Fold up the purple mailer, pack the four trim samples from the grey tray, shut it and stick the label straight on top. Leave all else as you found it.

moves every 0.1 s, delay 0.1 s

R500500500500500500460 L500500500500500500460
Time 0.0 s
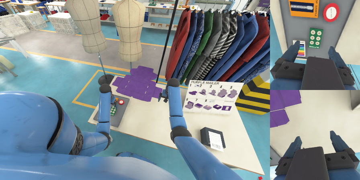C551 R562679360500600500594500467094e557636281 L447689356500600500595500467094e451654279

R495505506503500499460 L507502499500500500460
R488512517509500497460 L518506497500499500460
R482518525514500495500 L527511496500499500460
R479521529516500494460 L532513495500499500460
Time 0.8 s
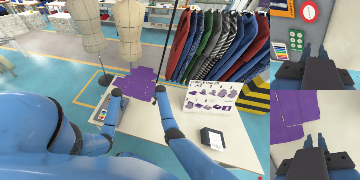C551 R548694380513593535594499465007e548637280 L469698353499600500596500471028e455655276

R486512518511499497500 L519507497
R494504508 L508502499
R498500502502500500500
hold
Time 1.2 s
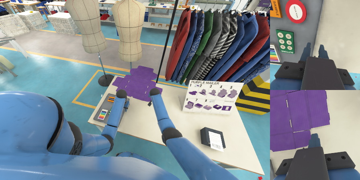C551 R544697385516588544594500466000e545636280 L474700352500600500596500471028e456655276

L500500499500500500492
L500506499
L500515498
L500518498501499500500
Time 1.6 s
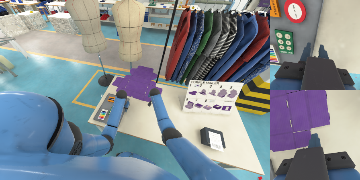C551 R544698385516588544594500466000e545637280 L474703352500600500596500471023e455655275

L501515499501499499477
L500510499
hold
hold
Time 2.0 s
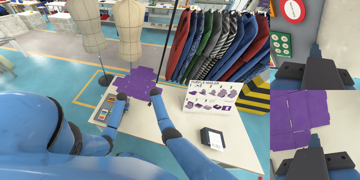C551 R544698385516588544594500466000e545637280 L474706352501600501596500472000e455655274

hold
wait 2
L500501500500500500520
L500499500
L501498500
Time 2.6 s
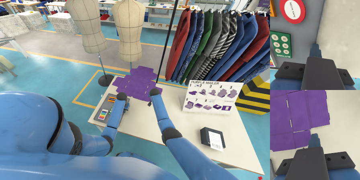C551 R544698385516588544594500466000e545637280 L474706352500600501596500472000e455655274

L501499500
L500501500
L500503500
L500504500
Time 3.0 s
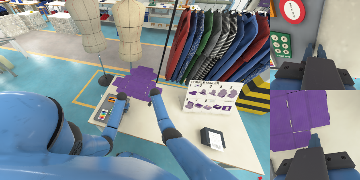C551 R544698385516588544594500466000e545637280 L475707352500600501596500472020e455655274

L500504500
hold
hold
hold
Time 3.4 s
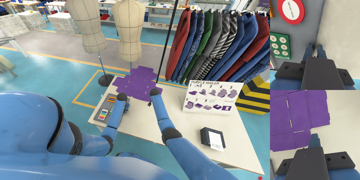C551 R544698385516588544594500466000e545637280 L475708352500600501596500472020e455655274

L500500500500500500480
hold
hold
hold
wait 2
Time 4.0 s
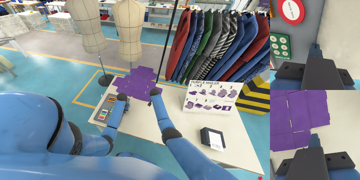C551 R544698384516588544594500466000e545637280 L475708352500600501596500472002e455655274

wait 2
L490499505500498500500
L480499510500495500500
L475499513500494500500
L475499513500494500500
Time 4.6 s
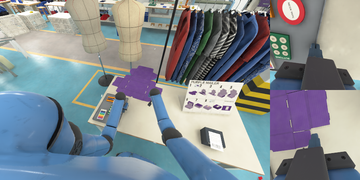C551 R544698385516588544594500466000e545637280 L469708355501600501597500476002e454655276

L476499513500494501500
L478499512500495501500
L483499509500496500500
L489499505500497500514
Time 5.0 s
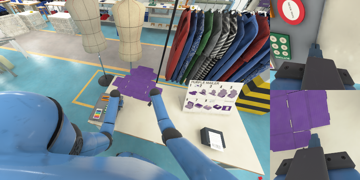C551 R544698384516588544594500466000e545637280 L459708360500600501599500484002e453654281

L495499502
hold
hold
hold
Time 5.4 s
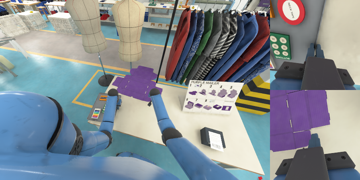C551 R544698384516588544594500466000e545637280 L457708361500600501599500486016e453654281

hold
L500498501500500500483
L499486506501501500500
L497474515503502499500
L493479532507503498500
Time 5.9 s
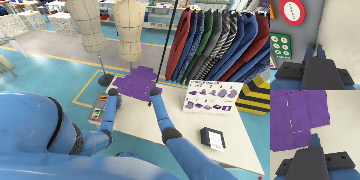C551 R544698384516588544594500466000e545637280 L457704363501600502599500485011e453653284

L489491546511504497500
R500500500 L487497553512505497500
L488498554512505497500
L488497553513505497500
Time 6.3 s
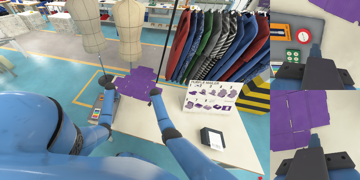C551 R544698384516588544594500466000e545637280 L452699384506598517598498478000e450649296

L488496553513505497500
L488496553513505497500
L488496552513505497500
L489497549512505497500
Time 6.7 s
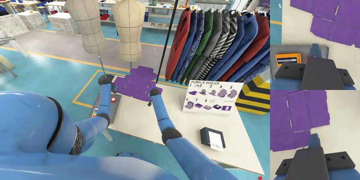C551 R544698384516588544594500466000e545637280 L447698407512593534595498470000e447642309

L490497542510504498500
L495498524506502499500
L498499508
hold
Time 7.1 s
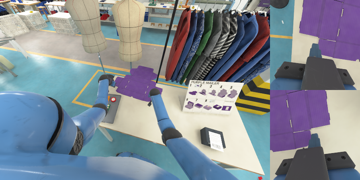C552 R544698384516588544594500466000e546637279 L444697421517589543594499465000e444636317

L500499499501500500500
hold
R500501500 L501501500
R498509501500501499500 L502509500
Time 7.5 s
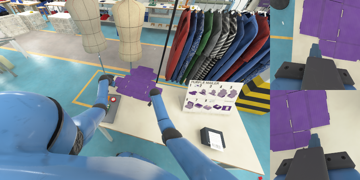C551 R544698385516588544594500466000e545637280 L443697422517588544594500465000e444636317

R497517501 L504519499
R497520501 L503522499
R498519500 L501519499500501501500
R499514499 L500514499
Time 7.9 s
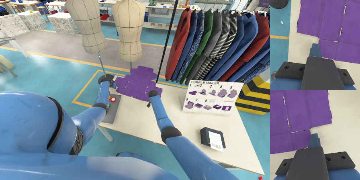C551 R543705385517588544594499465000e544634282 L445705421517588544594500465000e444635318

R500508499 L500509499500500500500
R500504500 L500504500
hold
hold
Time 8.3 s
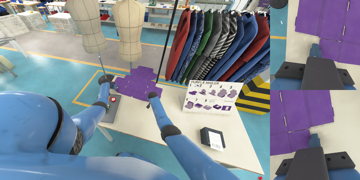C551 R543708386517588545594500465000e544634284 L445708422517588545594500465000e444634320

R498502500 L502503499
R496501501 L504502498
R495500502 L506501498
R494500502 L506501498
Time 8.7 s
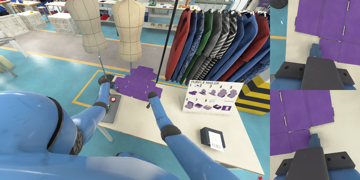C551 R542708385517588544594499465000e544633284 L445708421516588544594501465000e445635319

L504500499
hold
hold
R506500489500503501500 L518500493500503499500
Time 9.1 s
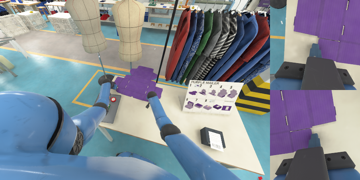C551 R542708385517588544594499465000e543633284 L446708421516588544594501465000e445635318

R515500475500505501500 L533500487500506499500
R519500468501506501500 L540501482499507499500
R519500468501506501500 L542501479499507499500
R518500469500505501500 L541501474498507498500
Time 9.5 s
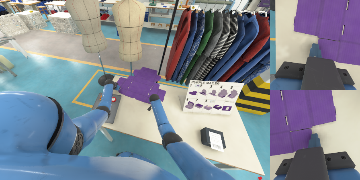C551 R549708374521588543591499458000e548644269 L457707416518588544591503458000e451640311

R515500469500504502500 L540502472497507498500
R513500469499504502500 L537503468496506499500
R510500468499503503500 L535504464494506499500
R507500467498503504500 L532503460492506499500
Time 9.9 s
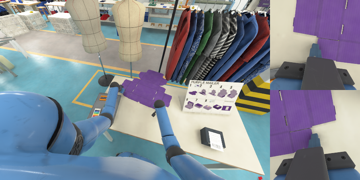C551 R559708359525589539587497451000e551651255 L469707406518589541587505451000e455646301

R505501465497503505500 L527503457491505500500
R509501462496503504500 L513504459492503502500
R507501462495503504500 L507504459493501502500
R505501462495503503500 L502504459493500502500
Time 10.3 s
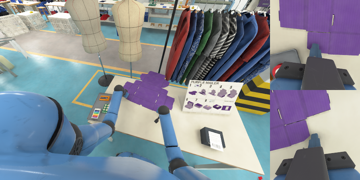C551 R561708344521592534585500447000e552655243 L478707389518593531584501446000e456651290

R504500461495501503500 L500503459494499503500
R503501460494500503500 L499501459495498503500
R504501461494499503500 L498501458495497503500
R505501462494497504500 L499501459495496502500
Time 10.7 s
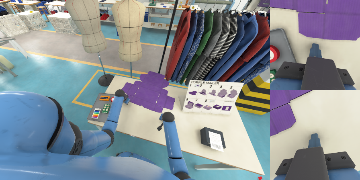C551 R563708326517595526584500446000e553656230 L478708371514596523585500448000e455655277

R506501462494495504500 L499501460496495502500
R509501463493494503500 L500501461495495502500
R512501464493493503500 L500501461495495502500
R515501465493492503500 L501501461496495502500
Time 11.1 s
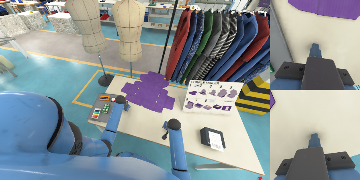C551 R566709310510598518588500453000e553656219 L478709354509598517589500454000e453656264

R518501466493492503500 L503501461496495502500
R519501468493492503500 L505500461495494502500
R519501471494493502500 L506500461495494502500
R514500482496495501500 L506501463495495502500
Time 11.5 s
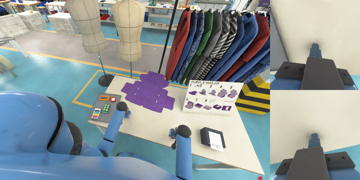C551 R574709295503600509594500465000e550656213 L479709336504599512593500462000e449656253

R509499493 L505501468496496501500
R507499498 L498500483
R506499498 L491499497499499500500
L493499502
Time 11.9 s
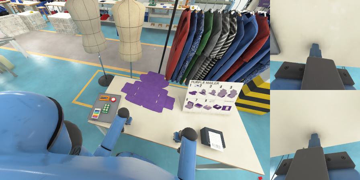C551 R578709292502600507595500468000e549656213 L480709326502600508594500467000e446656248

hold
hold
hold
R498490512 L498489514
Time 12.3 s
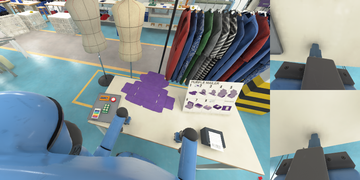C551 R579709291502600506595500468000e549656213 L478709326502600507594500467000e447656248

R496481525 L497478530
R494479534500501500500 L496477541499500500500
R493482540 L495482547499501500500
R492487543499501501500 L494488550499502501500
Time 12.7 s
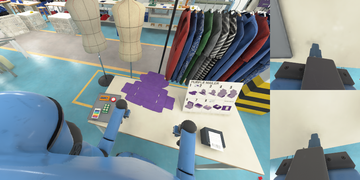C551 R576700305503600507594500467000e554657226 L477700342503600506594499467000e453656263

R491492543498502501500 L494494550498502501500
R491496544499503501500 L494498551498502500500
R492499545499503501500 L494499551499503500500
R492501544499502501500 L494500551499503501500
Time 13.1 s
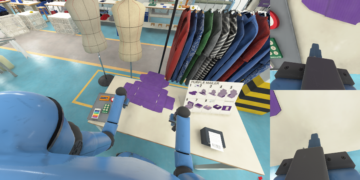C551 R573699325502600504593500463000e557654245 L474699365502600503593499463000e457653286

R491500544499502502500 L494500551499502501500
R491500544499503502500 L493500551499502500500
R491500544499503501500 L494500550499502500500
R492500540 L494500547499502501500
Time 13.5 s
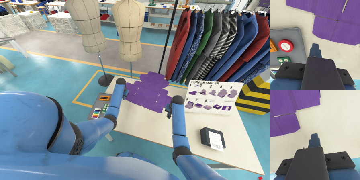C551 R569699344500600501591501459000e558647264 L471699387502600500592498460000e458642308

R493499534500501501500 L495499541499502501500
R496499520500501501500 L498499523500501500500
L500499507
hold
